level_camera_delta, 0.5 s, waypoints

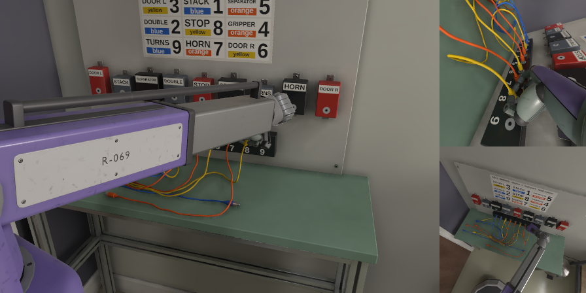R 80 472 1027, 19 81 56, -92 -6 39, 0, tips 20 36 104, 20 59 103, 7 32 70, -8 29 64, -17 31 56. Base. Camera 1367, 0 42 91, 100 1 0

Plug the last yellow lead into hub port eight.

R502501512500500500501t502521485i502484489m500500500r499500499l501500500 B500500500
